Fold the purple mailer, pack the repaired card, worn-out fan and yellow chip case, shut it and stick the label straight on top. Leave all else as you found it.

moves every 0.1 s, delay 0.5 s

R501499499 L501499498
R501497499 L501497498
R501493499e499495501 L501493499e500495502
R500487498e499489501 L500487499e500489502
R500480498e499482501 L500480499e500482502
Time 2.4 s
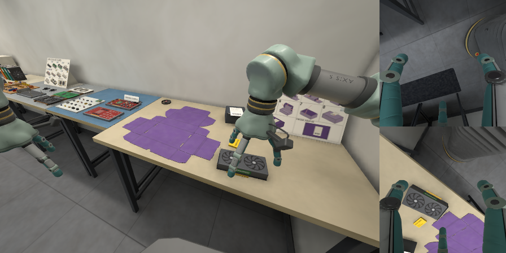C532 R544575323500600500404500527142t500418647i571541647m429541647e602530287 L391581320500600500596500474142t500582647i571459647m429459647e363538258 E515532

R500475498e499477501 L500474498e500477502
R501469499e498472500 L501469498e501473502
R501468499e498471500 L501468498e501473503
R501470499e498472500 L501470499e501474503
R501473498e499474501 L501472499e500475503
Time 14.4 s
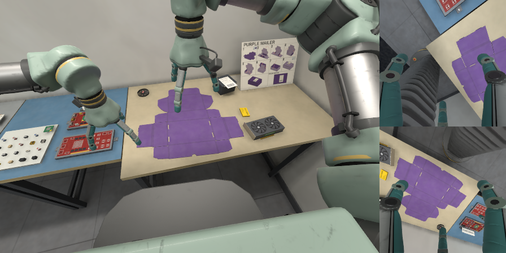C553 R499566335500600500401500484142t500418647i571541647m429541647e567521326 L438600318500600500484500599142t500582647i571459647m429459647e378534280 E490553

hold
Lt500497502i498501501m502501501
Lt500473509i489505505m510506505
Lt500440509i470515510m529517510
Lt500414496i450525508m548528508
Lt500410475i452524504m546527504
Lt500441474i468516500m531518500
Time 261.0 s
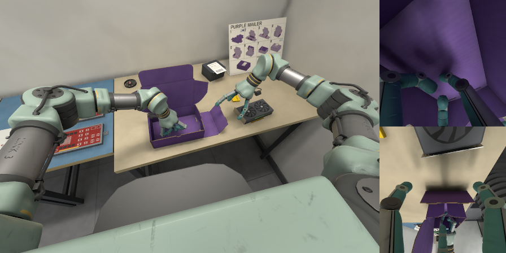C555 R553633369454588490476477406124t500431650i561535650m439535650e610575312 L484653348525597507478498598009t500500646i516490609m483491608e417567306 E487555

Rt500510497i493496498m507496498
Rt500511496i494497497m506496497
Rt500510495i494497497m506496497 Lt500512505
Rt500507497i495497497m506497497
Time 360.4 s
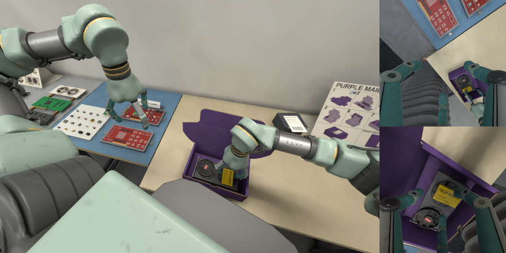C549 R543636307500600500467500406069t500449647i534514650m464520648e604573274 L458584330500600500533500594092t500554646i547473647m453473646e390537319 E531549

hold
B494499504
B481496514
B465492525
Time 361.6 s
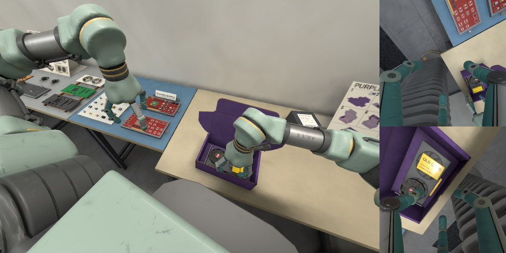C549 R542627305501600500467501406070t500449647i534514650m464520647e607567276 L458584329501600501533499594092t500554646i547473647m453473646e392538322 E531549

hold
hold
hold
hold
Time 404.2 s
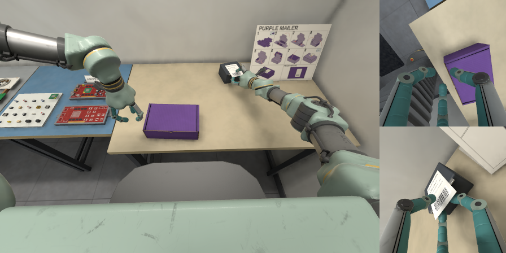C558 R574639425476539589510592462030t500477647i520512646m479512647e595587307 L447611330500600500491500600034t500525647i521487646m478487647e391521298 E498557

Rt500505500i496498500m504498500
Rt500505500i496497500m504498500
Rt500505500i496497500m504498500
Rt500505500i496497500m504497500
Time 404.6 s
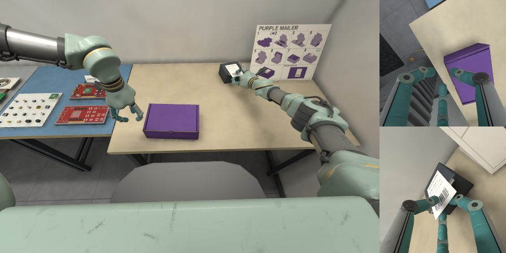C558 R574639425476539589510592462019t500484647i516509646m484509647e595587307 L447611330500600500491500600034t500525647i521487646m478487647e391521298 E498557

Rt500500499i496497500m505497500
Ri495497500m505497500
Ri494497499m506497499
Rt500502499i497499498m502498498
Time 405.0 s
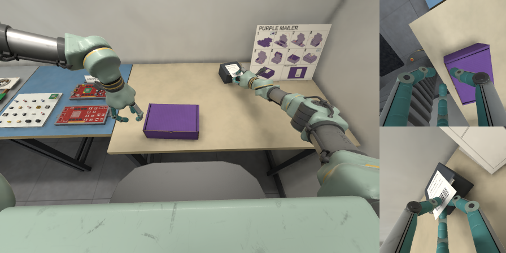C558 R574639425476539589510592462009t500489647i511507647m488507647e595587307 L447611330500600500491500600034t500525647i521487646m478487647e391521298 E498557

Rt500507497i492496495m507495495
Rt500512495i487493491m512492491
Rt500514493i484491489m516491489
hold
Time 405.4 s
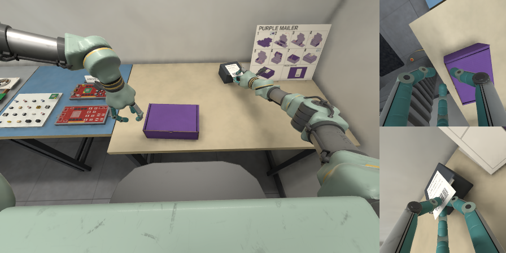C558 R575639425476539589510592462004t500489647i509505648m492505648e595587308 L447611330500600500491500600034t500525647i521487646m478487647e391521299 E498557

hold
hold
hold
hold
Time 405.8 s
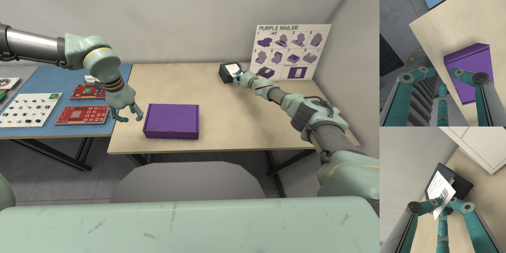C558 R575639425476539589510592462000t500491646i506504646m494504646e595587307 L447611330500600500491500600034t500525647i521487646m478487647e391521298 E498557

hold
R499496497
R499493497
R500489497
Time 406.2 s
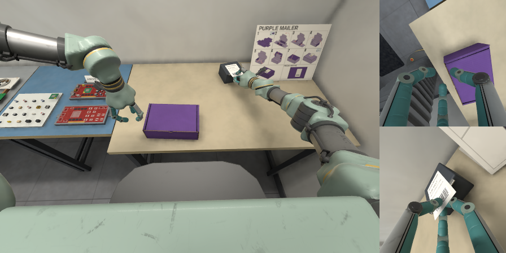C558 R575639425476539589510592462000t500491646i506504646m495504646e595587307 L447611330500600500491500600034t500525647i521487646m478487647e391521299 E498557

R500485497m514491490
R500480496
R500476494
R502469494
R501466494
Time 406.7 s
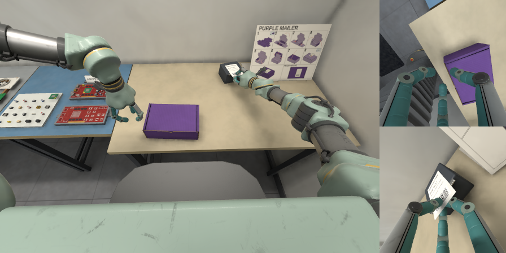C558 R574639425476539589510592462000t500491646i506504646m495504646e596586307 L447611330500600500491500600034t500525647i521487646m478487647e391521298 E498557

R502462494
R501464494
R501473495
hold
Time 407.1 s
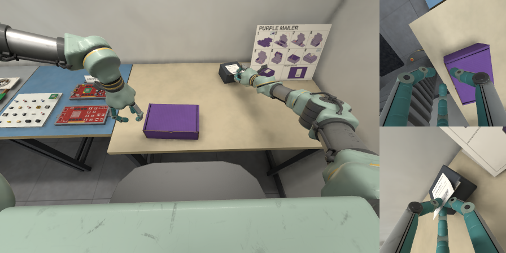C558 R574633424476539589510592462000t500492646i506503646m495503646e600582307 L447611330500600500491500600034t500525647i521487646m478487647e391521298 E498557

hold
hold
hold
R500498498
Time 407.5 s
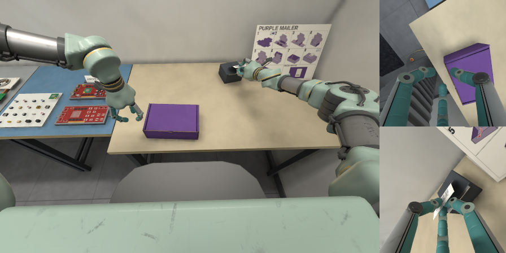C558 R575622423476539589510592462000t500492646i506503646m495503646e606571307 L447611330500600500491500600034t500525647i521487646m478487647e391521298 E498557

hold
R490495490 L498499509502501500500
R472491475500502500500 L495500528505503500500
R455487460500504500500 L493501547508506500500
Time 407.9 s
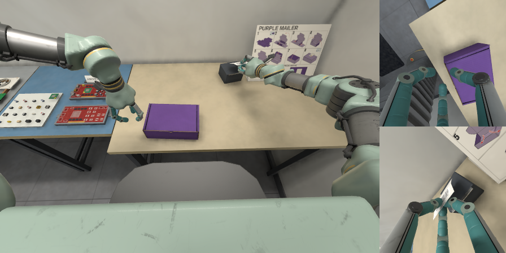C558 R575619422476539589510592462000t500492646i506503646m495503646e608568307 L447611330500600500491500600034t500525647i521487646m478487647e391521299 E498557

R444485450499505500500 L492501558510507500500
R442484447499505499500 L491501562511508500500
R441483446499505499500e497502502 L491501564512508501500
R441484446499505499500e490508506 L492501554511507501500
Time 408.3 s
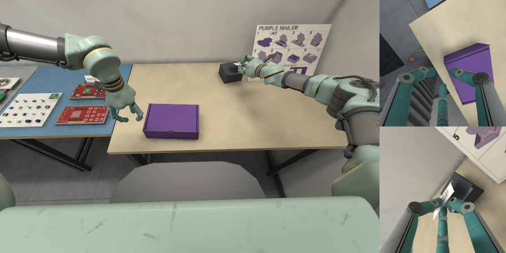C558 R575619422476539589510592462000t500492646i506503646m495503646e608568307 L447611330500600500491500600034t500525647i521487646m478487647e391521299 E498557

R441484446500505500500e483511510 L495500535
R441483446500505500500
R441483446500506500500
R441483446500506500500
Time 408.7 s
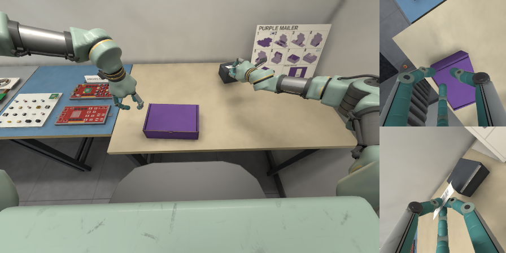C558 R559615408480540590508592461000t500492646i506503646m495503646e612564304 L444611348500600510499490600034t500525647i521487646m478487647e394524302 E498557

R441483447501506499500
R442484447501505499500
R442484447501505499500
R442488447501506500500
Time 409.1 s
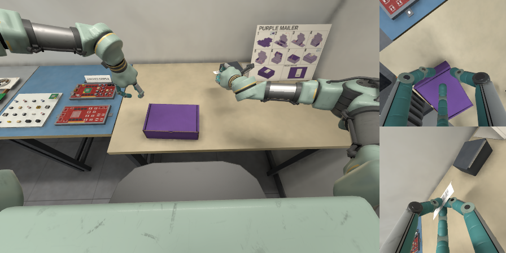C558 R539610390485541590506591460000t500492646i506503646m495503646e608567306 L443612363501598519505481598034t500525647i521487646m478488647e397526304 E498557

R442496447501506500500e422551501
R444509448501506500500e420559488
R447524451501506499500e426561476
R451536454501506499500e433558467
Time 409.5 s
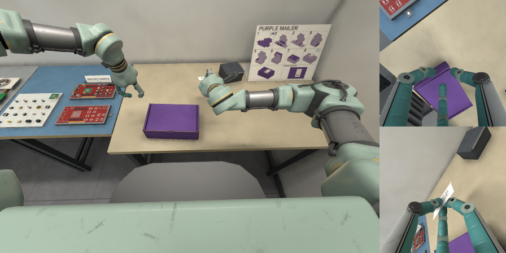C558 R519605373491541591504591460000t500492646i506503646m495503646e594574313 L443612363501598519505481598034t500525647i521487646m478488647e397526305 E498557

R454543456502506499500e440550463
R462539462502505500500e453539466
R476525475
hold
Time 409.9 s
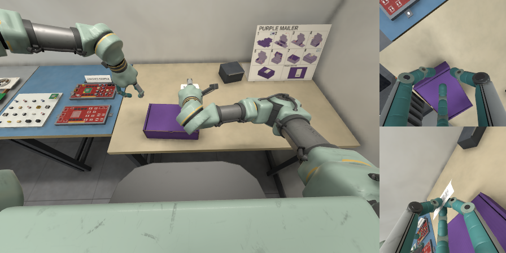C558 R500604356496541591501591459000t500492646i506503646m495503646e570591314 L443612363501598519505481598034t500525647i521487646m478488647e397526305 E498557

hold
hold
hold
hold
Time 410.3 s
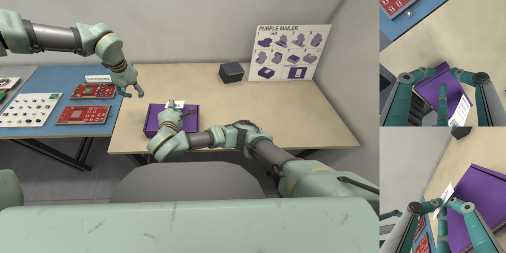C558 R484617342503540592499592460000t500492646i506503646m495503646e549610303 L443612363501598519505481598034t500525647i521487646m478488647e397526305 E498557

hold
R501499499
R502499500
hold
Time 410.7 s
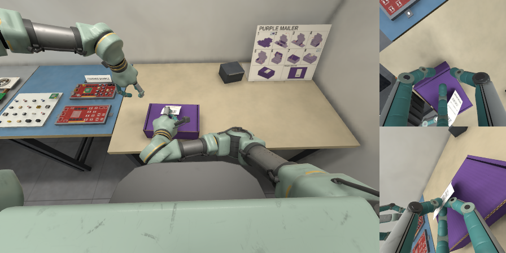C558 R481620339504539592498592461000t500492646i506503646m495503646e545612300 L443612363501598519505481598034t500525647i521487646m478488647e397526305 E498557

hold
R502499499
hold
hold
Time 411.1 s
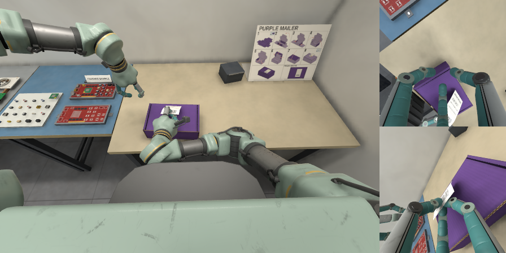C558 R481620339504539592498592461000t500492646i506503646m495503646e545612300 L443612363501598519505481598034t500525647i521487646m478488647e397526305 E498557

R501502499 L520506498
R501505500500499501500 L540513497
R501508501 L557520497e540510527
R502509501500498501500 L561520497
R502512498500499501500 L558517497
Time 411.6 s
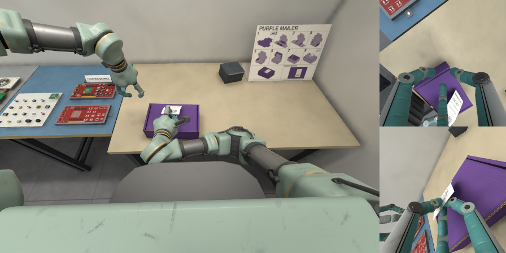C558 R482620340504539592498592461000t500492646i506503646m495503646e546612300 L443612363501598519505481598034t500525647i521487646m478488647e397526305 E498557

R501515495 L552513497
R500517492 L547511497
R499518492 L544511497
R500517492 L541512496
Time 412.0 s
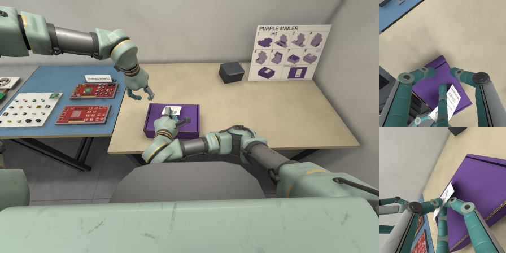C558 R482622340503539592498592461000t500492646i506503646m495503646e547611301 L455617363501598519505481598034t500525647i521487646m478488647e404528310 E498557

R500515493 L535512497
R501510494 L523509498
hold
L504500499
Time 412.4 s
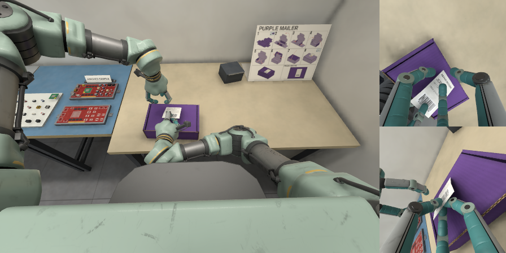C558 R481628339502539592498592461000t500492646i506503646m495503646e547611301 L472622362500598519505481598034t500525647i521487646m478488647e417531316 E498557

hold
hold
L500508499
L500516499
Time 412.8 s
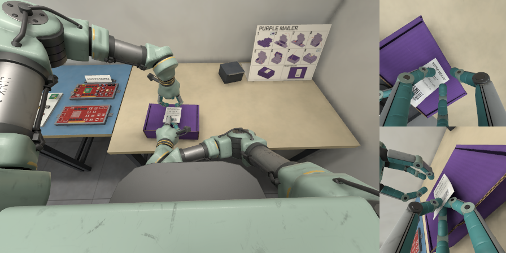C558 R481633337502539592498592461000t500492646i506503646m495503646e547613299 L482626361500598519505481598034t500525647i521487646m478488647e427535320 E498557

L500522499
L500521499
L501516499
L501512498
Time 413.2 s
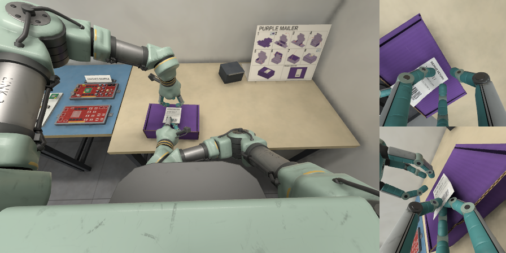C558 R481633337502539592498592461000t500492646i506503646m495503646e548613299 L483626361501598519505481598034t500525647i521487646m478488647e428535320 E498557

hold
L500506498i500500501
hold
Lm498498501
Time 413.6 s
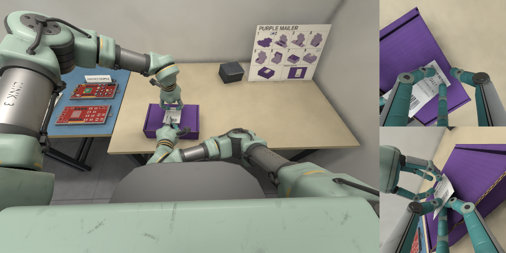C558 R481633337502539592498592461000t500492646i506503646m495503646e547613299 L483633361501598519505481598034t500525647i521487646m478488647e428540321 E498557

hold
Li500498502
Lm498498502
hold
Rt500506497i492496496m507496496 Li501498502m498497502
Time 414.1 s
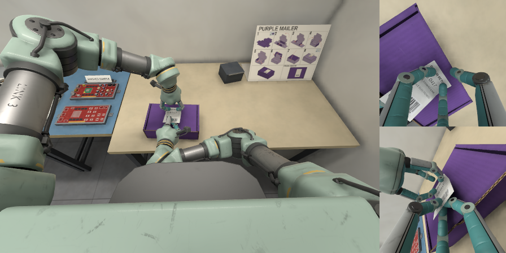C557 R481633337502539592498592461000t500492646i506503646m495503646e548613300 L483634362501598519505481598033t500525647i522489646m479489646e429541322 E498557

Rt500499500i499500500m501500500
Rt500498500i501501500m499501500 Lm498497502
Rt500497500i502501500m497501500 Li501497502
Rt500497499i503502499m496502499 Li502497502
Rt500493500i507504500m491505500 Lm497496502
Rm489505500 L500506499
Rm488505502
Ri503501500m489504502
